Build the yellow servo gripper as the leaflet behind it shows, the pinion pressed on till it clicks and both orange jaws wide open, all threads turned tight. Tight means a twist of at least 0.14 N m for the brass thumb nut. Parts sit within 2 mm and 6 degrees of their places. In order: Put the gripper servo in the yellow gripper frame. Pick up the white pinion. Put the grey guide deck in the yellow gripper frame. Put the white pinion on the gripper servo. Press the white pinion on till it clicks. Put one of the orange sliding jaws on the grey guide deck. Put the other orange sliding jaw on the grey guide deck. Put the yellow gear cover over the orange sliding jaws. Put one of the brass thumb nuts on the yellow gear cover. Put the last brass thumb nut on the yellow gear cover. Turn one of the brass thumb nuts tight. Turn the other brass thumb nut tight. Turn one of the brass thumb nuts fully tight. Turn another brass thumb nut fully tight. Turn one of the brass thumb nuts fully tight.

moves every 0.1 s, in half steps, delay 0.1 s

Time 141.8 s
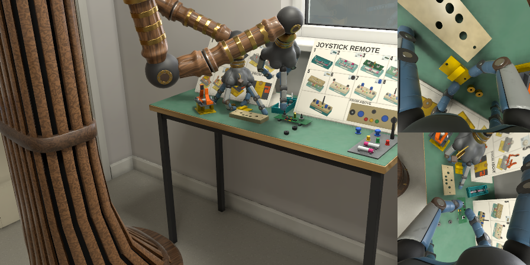C521 R562607649493577564600500510014t500483678i646500657m500517679r354500658e468583592 L533655704500600500431500427037t500529663i634500667m500472663r367500668e442536718

L496458500500498500500i493500505m500507495r503500502
L491438500500494500500t500495497i494500504m500507496r502500501
R496498500 L487422499500490500500e484468542
L482414499498488501500i500500499r502500501e481464546
L478408499498488501500i501500499r504500502e479464545
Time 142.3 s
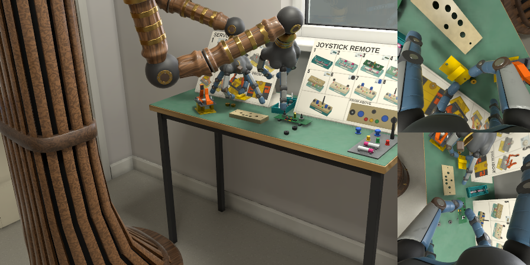C521 R562607649493577564600500510014t500483678i646500657m500517679r354500658e468583592 L532640704501600501436501424037t500529663i625500673m500472663r372500671e438531727

L471416498498482501500i499500500r504500502e473472543
L462430498498472501500i495500503r504500502e469480538
L446454498499460503500r505500502
L428478497499450503500
L419494495498444501500r505500502
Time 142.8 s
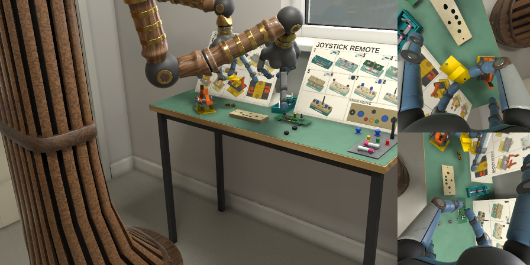C521 R562607649493577564600500510014t500483678i646500657m500517679r354500658e468583592 L521622704501600500459501409037t500529663i622500675m500472663r379500675e428525740

L417498496500440500500r505500502e428532521
L416500494498442501500e430530516
L421502494498444501500e429534508
L432510496499452503500e439536501
L450522496501464502500e457534493
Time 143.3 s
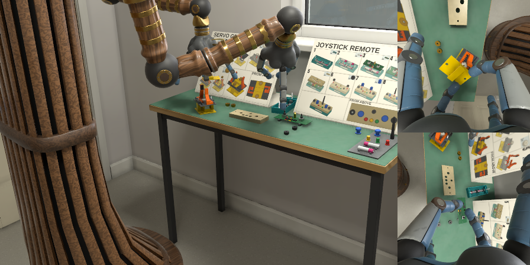C521 R562607649493577564600500510014t500483678i646500657m500517679r354500658e468583592 L499622703502600500514500401037t500529663i621500675m500472663r384500677e406534746

L469534499501478502500e475528489
L484544498501490502500e492520486
L495548498e502518486
L499548498e504518485
L499540498e503514488
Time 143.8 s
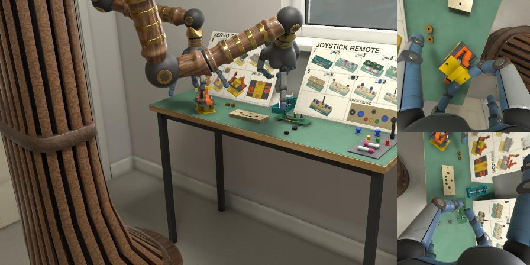C521 R562607649493577563600500510014t500483678i646500657m500517679r354500658e468583592 L493633702501600500528500404037t500529663i621500675m500472663r384500677e399541743

L497526499e503510492
L497514499e502506495
Le501502497
hold
hold
hold
